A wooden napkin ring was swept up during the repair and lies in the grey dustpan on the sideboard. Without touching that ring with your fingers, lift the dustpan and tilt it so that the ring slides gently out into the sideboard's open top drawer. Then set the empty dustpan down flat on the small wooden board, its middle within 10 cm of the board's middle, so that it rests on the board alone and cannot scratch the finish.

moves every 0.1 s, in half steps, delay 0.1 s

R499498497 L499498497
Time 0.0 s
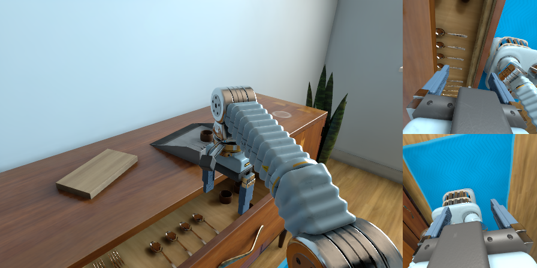C525 R686600308500600500572500431094e644572248 L517603377500600500572500430094e544569306

L499496502502496496500
L501494507502490490496
L504492517502482484500
L506492522503476477497
L504492526504472474500
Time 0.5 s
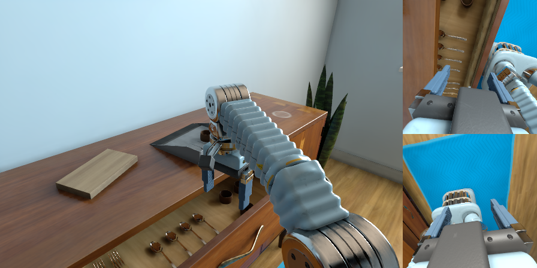C525 R686600308500600500572500431094e644572248 L518602380509600502579494438087e542569309

L506490526505470472500
L506488526505470472500
L506488528505470472495
L506488528505470472500
L506488528505470472497
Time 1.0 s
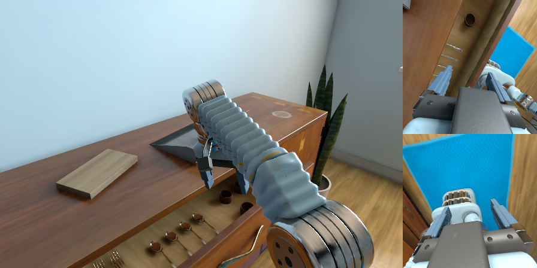C525 R686600308500600500572500431094e644572248 L519600387531595511588476459082e539570315

L506488528505472472500
L503488529505470472500
L503486529505470472500
L504486528505470472495
L505486530505472472500
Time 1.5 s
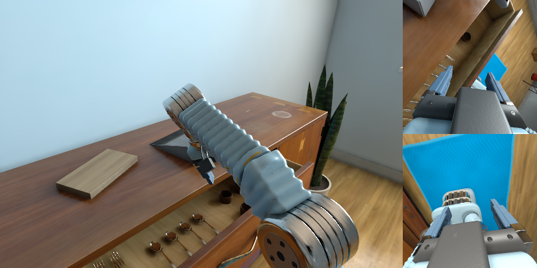C525 R686600308500600500572500431094e644572248 L520598394548584525588456480074e537570318

L503486529505470472497
L503486529505470472500
L503486529505470472500e508498501
L503486529505470472500
L502488531505470472495
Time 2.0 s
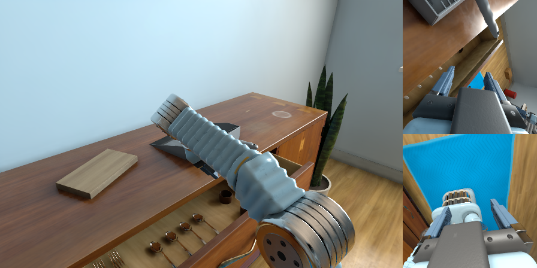C525 R686600308500600500572500431094e644572248 L521595402558570541577436500071e537570318

L500486530505470472500
L502486531505470472497
L502488531505470472500
L502488531505470472497
L500488532505470472500
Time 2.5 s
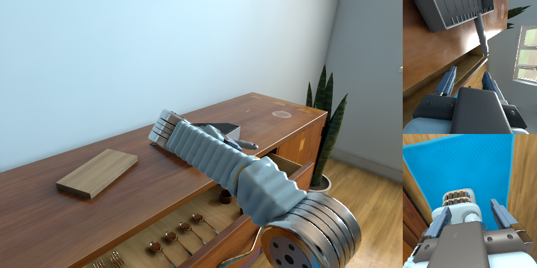C525 R686600308500600500572500431094e644572248 L522593411560554559558420514060e539570316

L501488533506470474500
L501490533506470474500
L503492534505470472494
L504496536505470472500
L505500539505470472497
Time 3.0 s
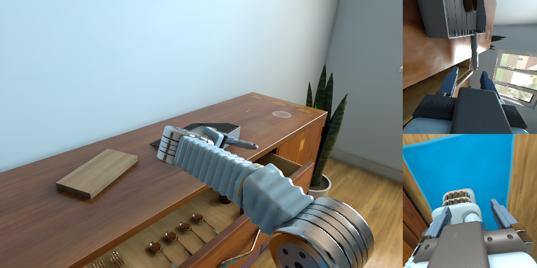C525 R686600308500600500572500431094e644572248 L523591420554538575533408522054e541569313

L509506545504470474500e515500495
L514512549504472474500
L516514546505476478500
L512512533503482482500
L508506518502488490500
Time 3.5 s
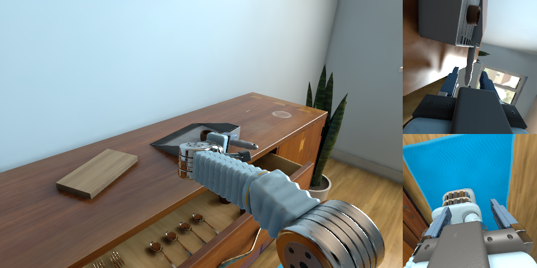C525 R686600308500600500572500431094e644572248 L525595431543525587509403524051e543569313

hold
hold
L501496498
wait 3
L499496497
L499494497
hold
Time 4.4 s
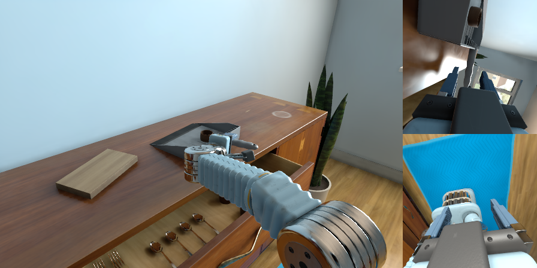C525 R686600308500600500572500431094e644572248 L526595432541524588507403523051e543569313

hold
hold
L510502517501500498497
L523506538
R500496500 L531510550
L529510549
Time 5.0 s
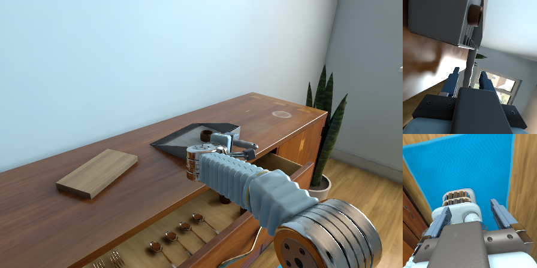C525 R686600308500600500572500431094e644572248 L529596437541524588506403523048e541570316

L525508543
R499498497 L518506534
L509502519
hold
hold
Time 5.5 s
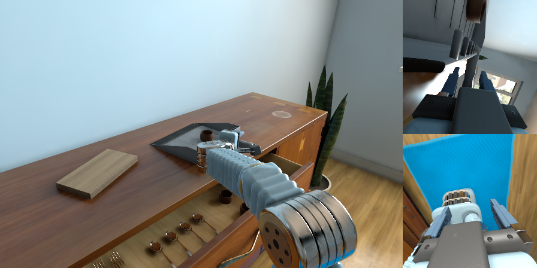C525 R686600308500600500572500431094e644572248 L533598446541524588506403523048e538570320

L499496497500500500460
L499496497500500500460
L499496497500500500460
L501496498500500500471
hold
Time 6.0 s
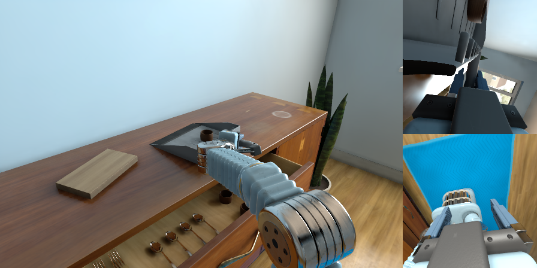C525 R686600308500600500572500431094e644572248 L533598446541524588506403523028e538570320

L501492498505500498500
L501490498509500495500
L499486497512500492500
L498484499513500490500
L499482497515498491500
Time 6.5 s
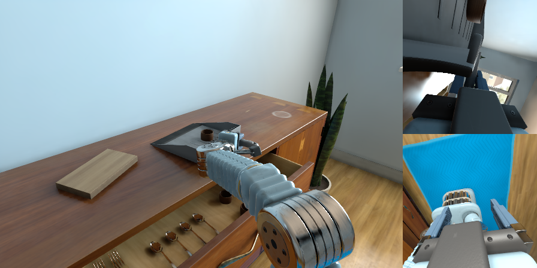C525 R686600308500600500572500431094e644572248 L533597446542517589501402518027e537570320

L501478498516498492500
L504462495516498492500
L506450492514500493500e510498491
L509440489510502498500
L509442489
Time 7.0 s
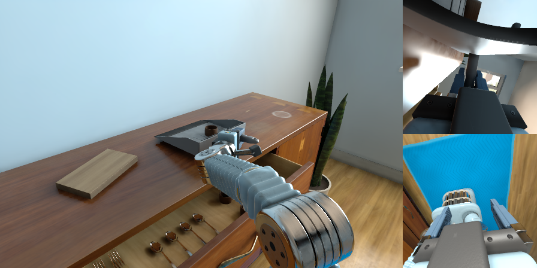C525 R686600308500600500572500431094e644572248 L534590445542504591493401508026e538570319

L506460492
L502480494
L499492497504500502500
hold
hold
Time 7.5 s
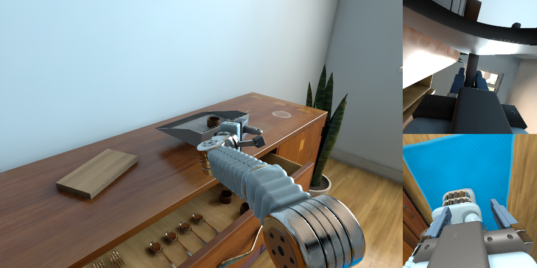C525 R686600308500600500572500431094e644572248 L535584444543503590493400506026e539570317

hold
Le477502493
Le462504487
Le456508486
Le460508488
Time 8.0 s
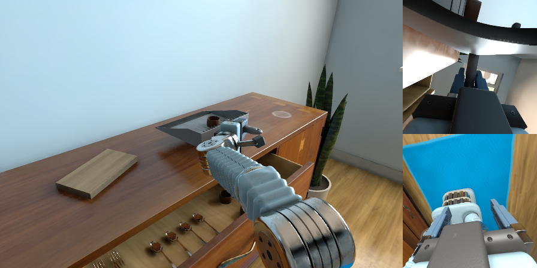C525 R686600308500600500572500431094e644572248 L535584444543503590493400506026e533571315

Le459510489
Le459510489
Le458512491
Le456514491
Le456516492
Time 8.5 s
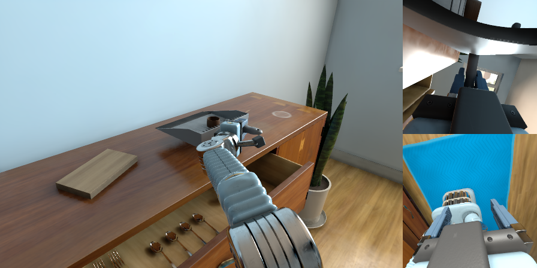C525 R686600308500600500572500431094e644572248 L535584444543503590493400506026e523573312

Le453518493
Le452520495
Le450522496
Le449524498
Le449526498
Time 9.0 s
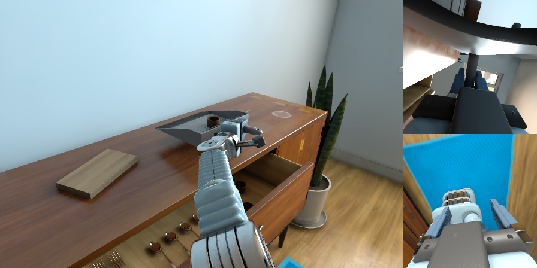C525 R686600308500600500572500431094e644572248 L535584444542503590493400506026e511578311

Le450528501
Le451528503
L502496496e455528505
Le459526505
Le465526505
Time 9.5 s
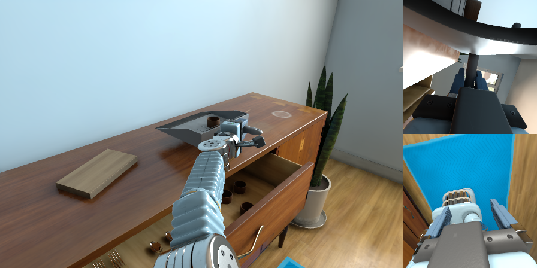C525 R686600308500600500572500431094e644572248 L535584444542503590493400506026e500584311

Le469524507
Le474522506
Le475518507
Le478518506
Le480516507
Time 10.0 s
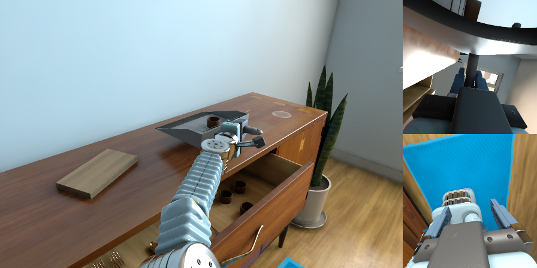C525 R686600308500600500572500431094e644572248 L535584444543503590493400506026e495589313

Le482516506
Le484514506
L503494493e487512501
L512492472e498502480
L527490446502498501500e510494454
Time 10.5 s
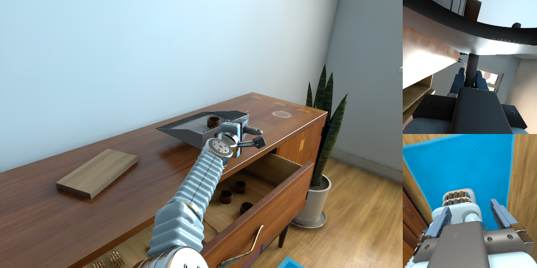C525 R686600309500600500572500431094e644572248 L536584443542503590493400506026e492591312

L539486421502496501500e524486428
L550486406502496501500e532484412
L556486396502496501500e543486401
L555484393502496501500e552492396
L555484393502496501500e559496395
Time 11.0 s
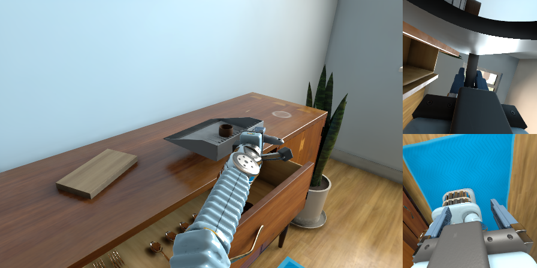C525 R686600308500600500572500431094e644572248 L548582421538503593491401507026e502587290

L555484393502496501500e569502392
L558484392501496498500e578510391
L557484394499498497500e587520391
L557482394499498497500e594530394
L555482395497498497500e599542396
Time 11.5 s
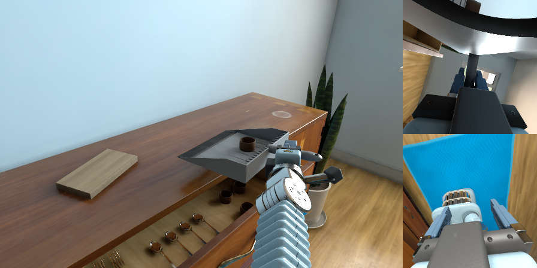C525 R686600308500600500572500431094e644572248 L561579395534503594488401508026e524590263

L555480395495498496500e605554405
L554482397494498493500e605564414
L551484402493500491500
L543488416493500491500
L525494445491502490500
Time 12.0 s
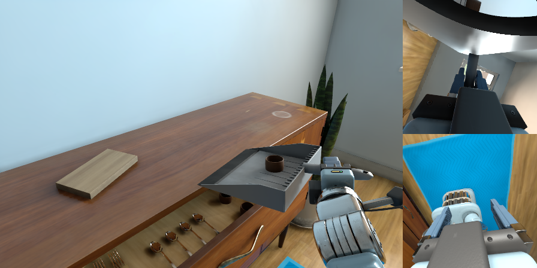C525 R686600308500600500572500431094e644572248 L574577371533508594479403515026e549605243

L508500475489500489500e515516489
L489504500490502487500e488496502
L482506512492500488500e479488509
L475508518492500488500e478482512
L474508522491500490500e481480514
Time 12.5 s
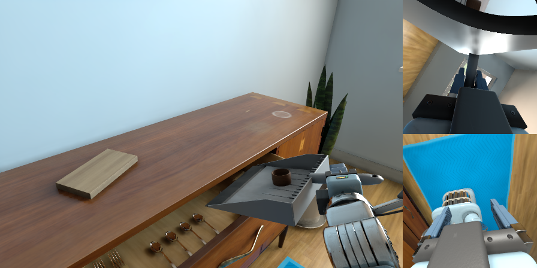C525 R686600308500600500572500431094e644572248 L573579370534513593469408524026e549605243

L470506524491500490500e480478518
L466506529491500490500
L463506532492498488500
L459504535492498488500
L457502536490500487500
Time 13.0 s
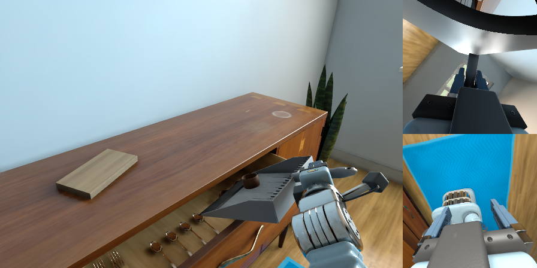C525 R686600308500600500572500431094e644572248 L565581378535517592459414532026e543598249

L457500536488500486500
L460498533488500486500
L464496530489498485500
L461504531489498485500
L455512535490500487500
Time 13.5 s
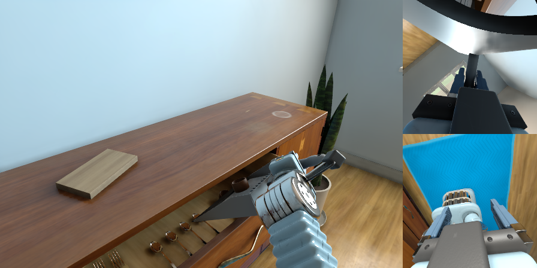C525 R686600308500600500572500431094e644572248 L555582386538522590448425541026e538591257

L457518536490500487500
L460516533490500487500
L472504521490498487500
L480492511491500490500
L486486507491500490500
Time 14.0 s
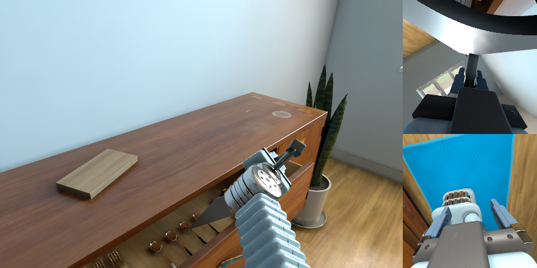C525 R686600308500600500572500431094e644572248 L547585393541526587440436548026e533586264

L485490511491500490500
L481494514492498488500
L479496515492500488500
L479496515493500491500
L481498514492500492500
